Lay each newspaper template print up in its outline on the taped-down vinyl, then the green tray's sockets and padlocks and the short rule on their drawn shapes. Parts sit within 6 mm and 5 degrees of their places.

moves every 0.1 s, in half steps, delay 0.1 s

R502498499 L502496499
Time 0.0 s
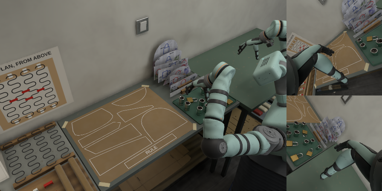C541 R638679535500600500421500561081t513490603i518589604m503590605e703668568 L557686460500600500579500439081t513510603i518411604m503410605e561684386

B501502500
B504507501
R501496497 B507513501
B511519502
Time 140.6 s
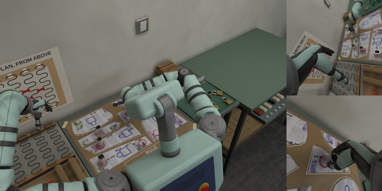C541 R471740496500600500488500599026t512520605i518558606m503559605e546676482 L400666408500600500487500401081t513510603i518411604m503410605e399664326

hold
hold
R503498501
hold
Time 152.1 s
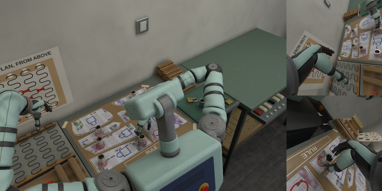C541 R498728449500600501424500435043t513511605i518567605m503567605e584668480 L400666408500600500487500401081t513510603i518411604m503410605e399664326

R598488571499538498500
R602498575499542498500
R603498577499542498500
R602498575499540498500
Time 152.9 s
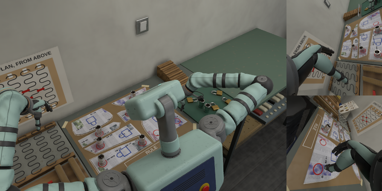C541 R542726482499600500400499491043t513511605i518567605m503567605e626667449 L400666408500600500487500401081t513510603i518411604m503410605e399664326

R602498575499542498500
R603500577499542498500
R602500575501540497500
R593500567501538497500
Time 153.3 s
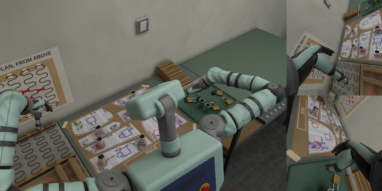C541 R562726497499600499402499518043t513511605i518567605m503567605e631668441 L400666408500600500487500401081t513510603i518411604m503410605e399664326

R581502558501532497500
R558514541502522499500
R533526522502514499500
R517526509
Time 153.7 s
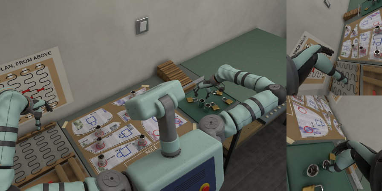C541 R576729508499600500407499538043t513511605i518567605m503567605e632668438 L400666408500600500487500401081t513510603i518411604m503410605e399664326

R506516503
R502506499
R501500497502502499500
hold
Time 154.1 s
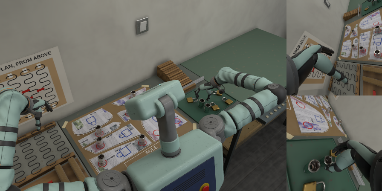C541 R578732509500600500408500540043t513511605i518567605m503567605e632668439 L400666408500600500487500401081t513510603i518411604m503410605e399664326

hold
R499514498t500504500i500497500m500498500
R499530498t500506500i500495500m500495500
R502530499t500506500
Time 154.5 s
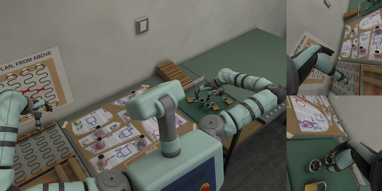C541 R578735509500600500408500540041t513513605i518566605m503566605e632668439 L400666408500600500487500401081t513510603i518411604m503410605e399664326

R502524499t500505500i500495500m500496500
R501518497t500505500i500496500m500496500
R501510497t500504500i500496500m500496500
Rt500505500i499500500m500496500
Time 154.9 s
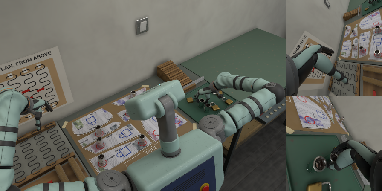C541 R578740509500600500408500540029t513519605i518560605m503561605e631669441 L400666408500600500487500401081t513510603i518411604m503410605e399664326

Rt500503499i499498500m501500500
Rt500509498i499494499m500498500
Rt501515496i500490498m500496499
Rt501515495i500490497m500495498
Rt501516495i500489497m500493498
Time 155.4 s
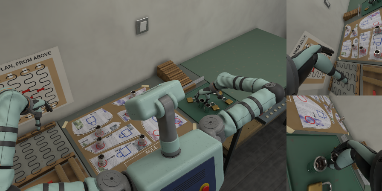C541 R578741509500600500408500540026t513521604i518559605m503560605e631669441 L400666408500600500487500401081t513510603i518411604m503410605e399664326

R501492497
R501468497t501516496
R498438497500498500500e506502487
R487412489500494500500e507502484
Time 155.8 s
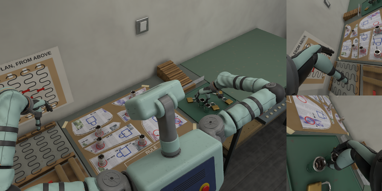C541 R578738509500600500408500540025t513521604i518559605m503560605e631668440 L400666408500600500487500401081t513510603i518411604m503410605e399664326

R471404477500488500500
R442436455500474500500
R413476436500460500500
R403496431498456501500
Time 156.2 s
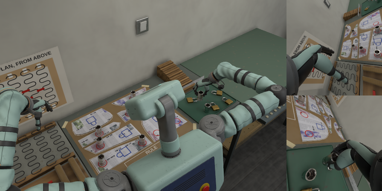C541 R568721501500600501403500526025t513521604i518559605m503560605e632668439 L400666408500600500487500401081t513510603i518411604m503410605e399664326

R401498427498456501500
R400498426498454501500
R402500425498454501500
R403500426498456501500
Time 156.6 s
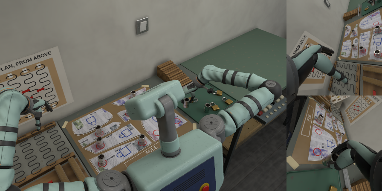C541 R546722486501600500400501492025t513521604i518559605m503560605e626668449 L400666408500600500487500401081t513510603i518411604m503410605e399664326

R401498427499456503500
R400500426499454503500
R403502426498454501500e415496581
R414514434498460501500
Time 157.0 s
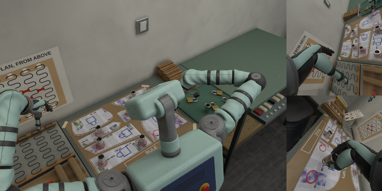C541 R525723470501600500409501459025t513521604i518559605m503560605e612667466 L400666408500600500487500401081t513510603i518411604m503410605e399664326

R430530445501468502500
R456548463499480503500
R480558481499490503500
R496556493
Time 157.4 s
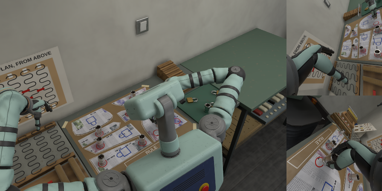C541 R512731461501600500419501441025t513521604i518559605m503560605e599671475 L400666408500600500487500401081t513510603i518411604m503410605e399664326

R501544497
R501528497
R501514497
R501504497
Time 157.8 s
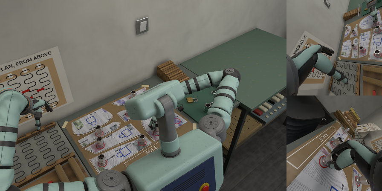C541 R511740460500600500420500441025t513521604i518559605m503560605e598674477 L400666408500600500487500401081t513510603i518411604m503410605e399664326

hold
R502498499
hold
hold
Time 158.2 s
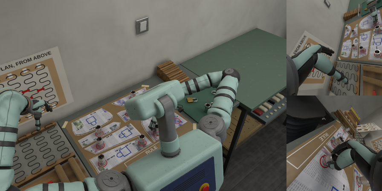C541 R511741460500600500419500441025t513521604i518559605m503560605e598674477 L400666408500600500487500401081t513510603i518411604m503410605e399664326

hold
Rt500508498i500495499m500497499
Rt500501500i500499500m500499500
Rt500499500i500501500m500501500
Rt500499500i500502500m500502500
Rt500498500i500502500m500503500
Rt500498500i500503500m500503500
Rt500492500i500507500m500507500
Ri500506500m500505500
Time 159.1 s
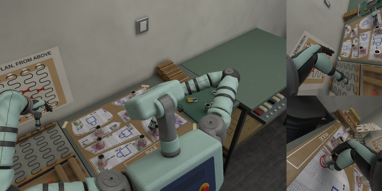C541 R511741461500600500419500441033t513518605i518562605m503564605e598674477 L400666408500600500487500401081t513510603i518411604m503410605e399664326

hold
Rt500498500i499501500
Rm501500500
hold
hold
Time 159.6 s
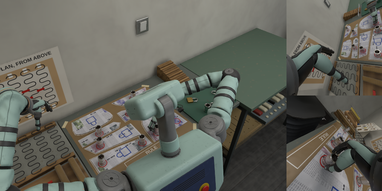C541 R511741460500600500419500441044t513511605i517567605m504568605e598674477 L400666408500600500487500401081t513510603i518411604m503410605e399664326

hold
R502480499
R502450499e507478492
R521434509500508500500e528472477
R556434526500522500500e569474452
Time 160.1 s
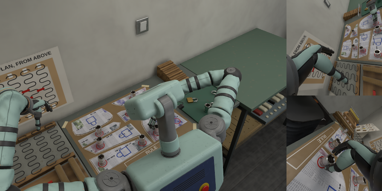C541 R513732461500600500418500443044t513511605i517567605m504568605e601670474 L400666408500600500487500401081t513510603i518411604m503410605e399664326

R585452541500534500500
R606478553500542500500
R614494559500546500500
R615498561499548498500
